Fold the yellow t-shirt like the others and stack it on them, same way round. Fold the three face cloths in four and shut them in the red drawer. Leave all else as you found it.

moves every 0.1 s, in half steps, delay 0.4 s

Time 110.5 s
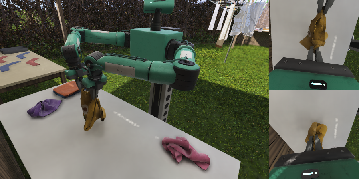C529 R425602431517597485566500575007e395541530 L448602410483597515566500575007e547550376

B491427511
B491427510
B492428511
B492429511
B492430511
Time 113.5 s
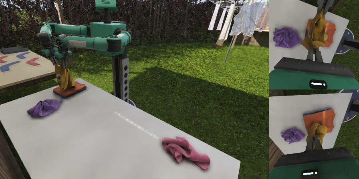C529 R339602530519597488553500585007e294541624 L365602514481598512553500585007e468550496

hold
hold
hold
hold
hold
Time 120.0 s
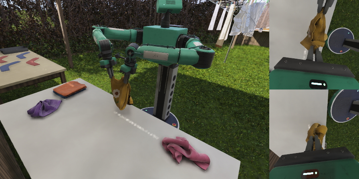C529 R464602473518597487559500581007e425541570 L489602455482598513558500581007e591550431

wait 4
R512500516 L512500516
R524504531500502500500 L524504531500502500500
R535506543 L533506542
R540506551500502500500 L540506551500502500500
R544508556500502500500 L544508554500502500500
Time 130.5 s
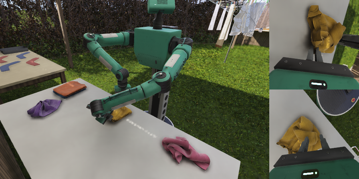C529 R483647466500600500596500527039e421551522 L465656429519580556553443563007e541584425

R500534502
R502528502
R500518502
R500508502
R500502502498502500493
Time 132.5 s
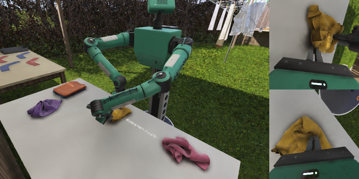C529 R478660465500600500596500527005e421559522 L465656429519580556553443563007e541584425

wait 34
R500486502
R496474502
R488464499500500498500
R480458496500500496500
R474456495503500492500e484480518
R470458494505500489500e481484524 Le491500507
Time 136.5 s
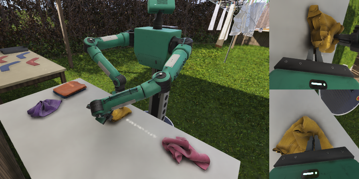C529 R478658465500600500596500527005e420558522 L465656429519580556553443563007e541584425

R467464492506500487500
R463470489506500487500
R459476487506498487500
R458482485506496485500
R458490483506494483500
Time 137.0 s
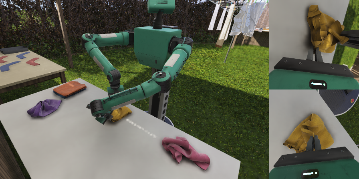C529 R471647463507600503596493527005e416553528 L465656429519580556553443563007e541583425

R456496483506492483500 L502498502
R458502481506492483500
R458506479504492482500
R460510477506492483500
R463514475506492485500
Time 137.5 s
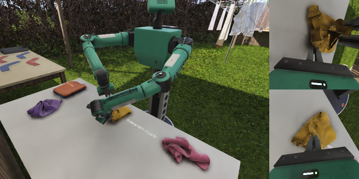C529 R459643459521597509593477529005e412555534 L465656429519580556553443563007e541583425

R467518474504492484500
R469522474504490484500
R473524475506490487500
R478522479505492489500
R484516484503496490500
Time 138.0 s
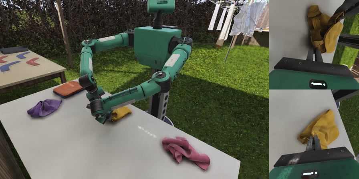C529 R448646452536592517585460535005e414564532 L465656429519580556553443563007e541584425

R487512488501496494500
R495506495
hold
hold
hold
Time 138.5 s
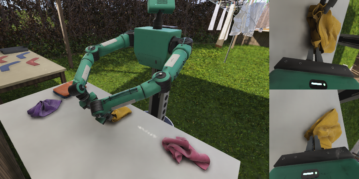C529 R441652446546586523577448538005e423574523 L465656429519580556553443563007e541583425

hold
hold
R500496502
hold
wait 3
R502498502500500498514 L502498502500500500512
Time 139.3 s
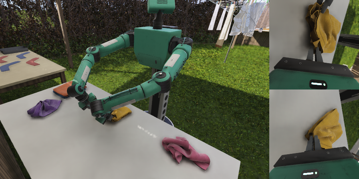C529 R440652445546586524576448539005e424575521 L465656429519580556553443563007e541583425

hold
hold
hold
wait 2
R496498500498500504500 L498496496498500502500
R487498490493500505500 L492494485493500505500
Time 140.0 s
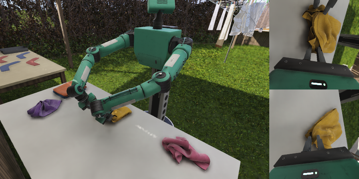C529 R440652445547585524576447539019e425575521 L465656429519580556553443563019e541584425

R478494483489500509500 L485488476489500509500
R472488479486500512500 L481482472484500512500
R470478480482500516500 L484472470482500516500
R475468487480500518500 L487460474482500516500
R480458496480500516500 L492454479480500516500
R485456504480500516500 L498452486480500516500
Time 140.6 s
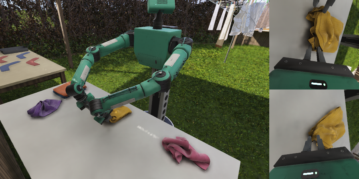C529 R436651442542589519578454542019e424574521 L462654425515584551556450566019e540582425

R493456511482500514500e467460536 L507452491482500516500
R502458520487500510500e472460535 L516452500484500514500e548464472
R505462525491500509500 L522456505484500512500
R505466525491500507500 L521460507487500510500
R503472523491500505500 L517468506491500509500
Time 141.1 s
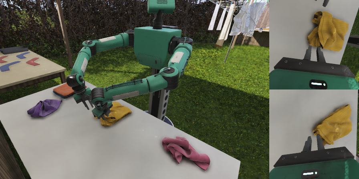C529 R430642440528596502584475549019e416565528 L460643419501594535562471573019e548574418

R504478517494500503500 L513474506493500507500
R503486510498500504500 L509482505495500505500
L506492503
hold
R502498502
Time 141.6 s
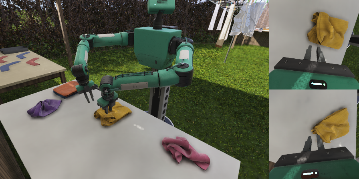C529 R431633446521598492585486550019e409555539 L465633419491597523564488576019e561566411

hold
hold
R517504512498496502500 L510504515498500502500
R534512522496490502500 L520512531496500502500
R547518530494486503500 L531518542496500502500
R554520537494482503500 L536522549496500503500
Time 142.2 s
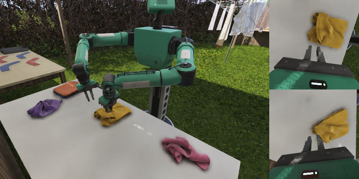C529 R431632446520598492585487551019e408553540 L465632420490597522564490576019e564565410

R560522539492480503500 L540524555496500503500e531504494
R563526542492480503500 L541526559496500503500
R565526544494480503500 L541526559496500503500
R563526542494480503500e500502500 L539530557496500503500
R556536537494482503500e502510496 L536540551496500503500
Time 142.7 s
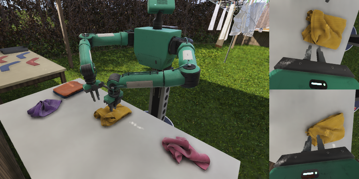C529 R441636452518598490580491560019e406554544 L471636428488597519564493576019e570567409

R547548530494484503500 L529550542496500503500
R530558522 L519556526
R515560512 L508558513
R507552507500500500500 L503550506e491522507
R503536504 L503536504
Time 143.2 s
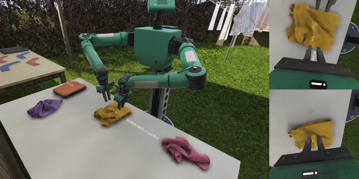C529 R457644463517598486568499574019e405555546 L482645443484598514564499577019e578570408

R502518504 L504518502
hold
hold
hold
hold
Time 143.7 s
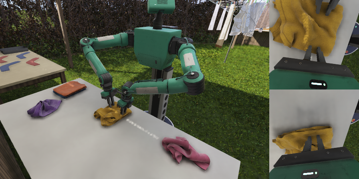C529 R462659466517598486564500577019e407564544 L485659447483598513564500577019e578576409

hold
L498496502
hold
hold
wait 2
R502500500 L502500502
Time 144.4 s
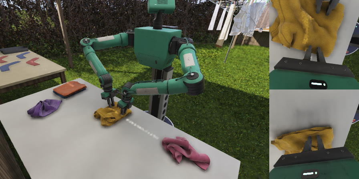C529 R462660466517598486564500576019e407564544 L484659447483598513564500577019e578577409

hold
R502502502 L500502502
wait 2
R500500500 L502500500
hold
R503502504 L503502504
R509502509 L507502511
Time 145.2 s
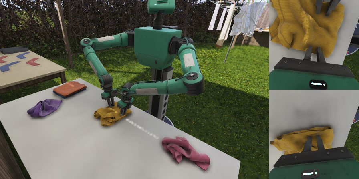C529 R462660466517598486564500577019e407564544 L484660447483598513564500577019e577577409

R514500516 L512500518
R517498522 L517500522
R521500527 L521500527
R526500531 L524500531
R528500532 L526500533
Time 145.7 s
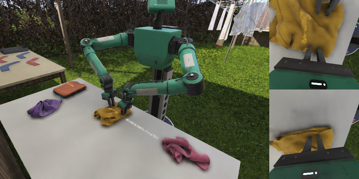C529 R463661467517598486564500577019e407565544 L485661448483598513564500577019e578578410

R528500532 L528500534
R526500533 L526500531
R526500533 L526500533
R526500533 L526500533
R526500533 L526502533
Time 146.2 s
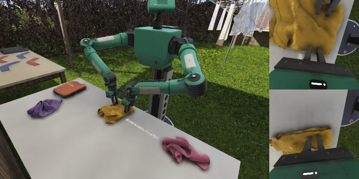C529 R469661474517598485564501577019e406565546 L491661456483598513564501577019e580579409

R527500529 L524502531
R523500525 L521502527
R518500520 L518500520
R512502516 L512500516
R509500511 L507500511
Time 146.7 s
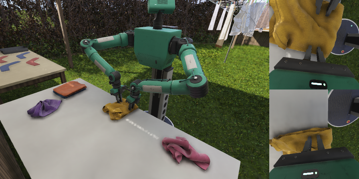C529 R476661483516598485564501576019e405567548 L499661464483598513564501577019e583581410

hold
R502500502
hold
hold
hold
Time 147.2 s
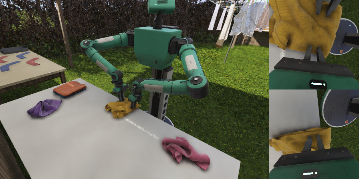C529 R480661487517598485564500576019e405568548 L502662468483598513564501577019e585582410

R503500504 L505500505
R507500509 L509500509
R510500513 L510500513
R510498513 L508498513
R507498509 L507498509
L503498504
R502488502 L502488502
R502474502 L500474502
